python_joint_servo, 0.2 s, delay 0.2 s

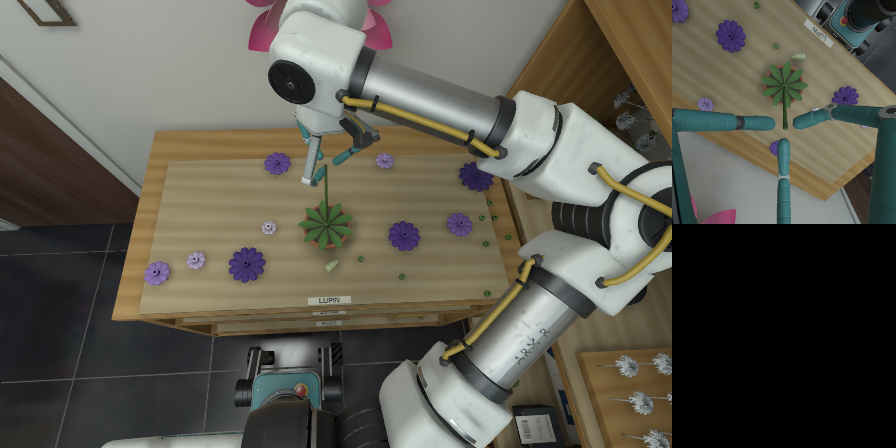R joints 136 44 -97 114 123 -97 -26, 510 -152 1079, 0 1 -100, -11 99 1, 23, tips 0 -18 167, 16 9 168, -16 9 168. Torso joints 243. Base. Camera 175 -148 1587, 40 -3 -91, -4 -100 2
arm.servo_j([2.381, 0.769, -1.699, 1.986, 2.144, -1.687, -0.462])
arm.gripper.move(0.023)
arm.move_thumb(0.000, -0.018, 0.167)
arm.move_index(0.016, 0.009, 0.168)
arm.move_middle(-0.016, 0.009, 0.168)
torso.move(0.243)
base.move(0.000, 0.000, 0.000)

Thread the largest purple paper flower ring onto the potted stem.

arm.servo_j([2.382, 0.857, -1.704, 1.879, 2.106, -1.791, -0.628])
arm.gripper.move(0.027)
arm.move_thumb(0.000, -0.020, 0.168)
arm.move_index(0.017, 0.010, 0.168)
arm.move_middle(-0.018, 0.010, 0.168)
